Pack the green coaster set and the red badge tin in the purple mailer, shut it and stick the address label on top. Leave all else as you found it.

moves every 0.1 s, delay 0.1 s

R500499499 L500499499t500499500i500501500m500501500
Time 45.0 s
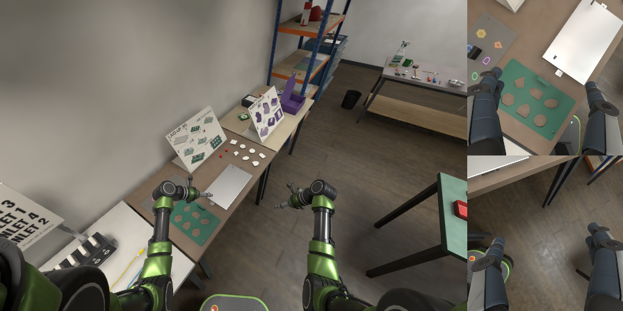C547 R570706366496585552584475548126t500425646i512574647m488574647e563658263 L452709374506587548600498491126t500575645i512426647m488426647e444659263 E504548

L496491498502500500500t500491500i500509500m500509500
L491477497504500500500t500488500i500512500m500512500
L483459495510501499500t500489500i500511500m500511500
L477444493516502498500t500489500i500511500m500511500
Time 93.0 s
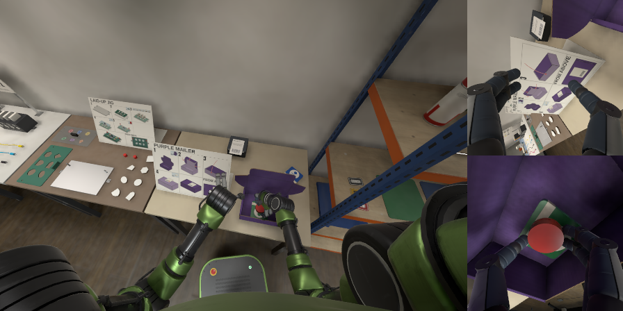C556 R536739331490599501548506413052t500465645i512535647m488534647e555656234 L487683337491559580506581441073t500545646i512455647m488455647e440658237 E494556

Rt500495500i500504500m500505500 Lt500488500i500512500m500512500
Ri500502500 Lt500489500i500512500m500512500
Ri500501500 Lt500495500i500505500m500505500
Lt500496500i500506500m500506500
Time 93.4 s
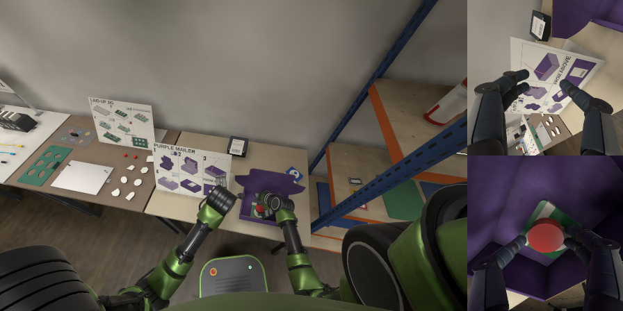C556 R536739331490599501548506413060t500461645i512539647m488538647e555656234 L487683337491559580506581441045t500531646i512469647m488469647e440658237 E494556

Lt500497499i500503499m500503499
Lt500492498i500506498m500506498
Lt500498499i500502499m500502499
R500499500 Lt500502501i500500501m500500501
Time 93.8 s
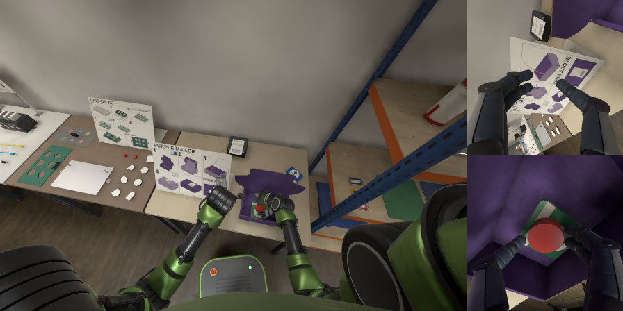C556 R536739331490599501548506413061t500460645i512539647m488539647e555656234 L487683337491559580506581441035t500525644i512474646m488474646e440658237 E494556

R500497500 Li500499501m500499501
R500490500 Lt500502501
R500482499502500499500
R500468498505501498500
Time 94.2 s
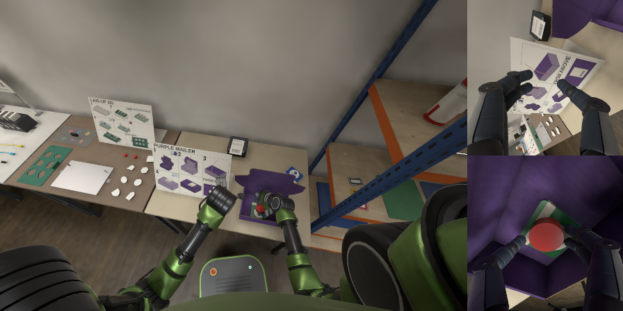C556 R536737331490599501549506413061t500460645i512539647m488539647e555656234 L487683337491559580506581441038t500528646i512473647m488473647e440658236 E494556

R499459497508499495500
R497458495513489491500
R495465492517477487500
R493475492520467484500
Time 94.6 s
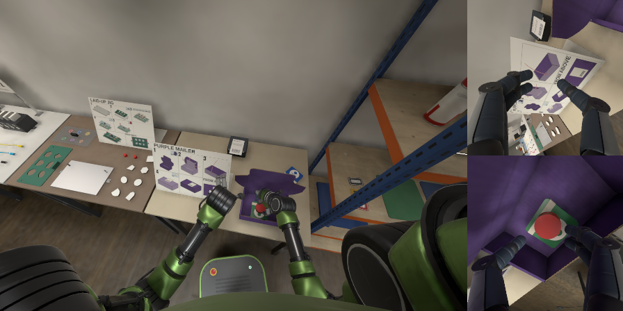C556 R536726331495599510553511416061t500460645i512539647m488539647e557654228 L487683337491559580506581441038t500528646i512473647m488473647e440658237 E494556

R492481493521463482500
R491485496521461481500
R491487497521460481500
R491489498521460481500
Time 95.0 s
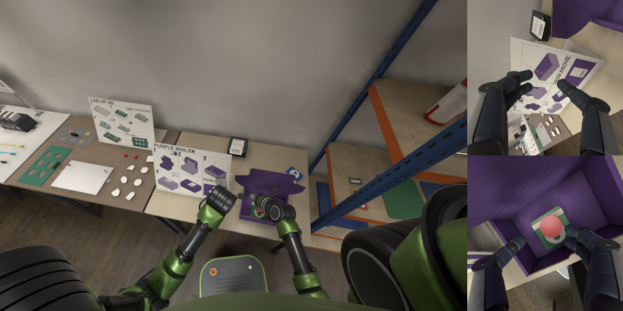C556 R534720329506595531583513445061t500460645i512539647m488539647e560651220 L487683337491559580506581441038t500528646i512473647m488473647e440658237 E494556

R491490499522459481500
R491490499522459481500
R491490499522459481500
R491490500522460481500
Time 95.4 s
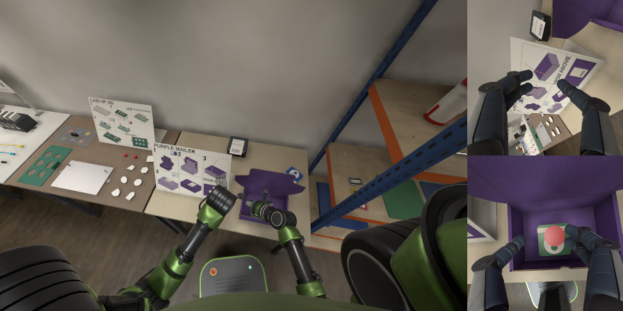C556 R531717330506583555599502487061t500460645i512539647m488539647e562649215 L487683337491559580506581441038t500528646i512473647m488473647e440658237 E494556

R490489500522460481500
R488487502522460481500
R487486503521461482500
R489489502515471486500
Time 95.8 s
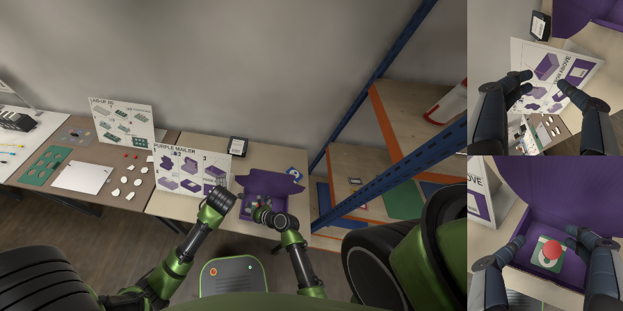C556 R528713330494568573594480527061t500460645i512539647m488539647e561648213 L487683337491559580506581441038t500528646i512473647m488473647e440658237 E494556

R493493501509483492500
hold
R499498500
hold
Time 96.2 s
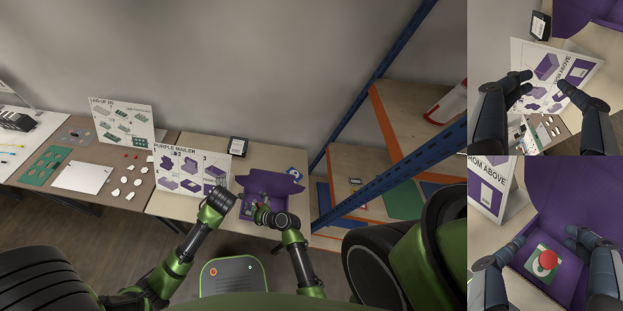C556 R526711331485562577585468542061t500460645i512539647m488539647e559648212 L487683337491559580506581441038t500528646i512473647m488473647e440658237 E494556

hold
B499500499
B494497490
B484491474
B472485455
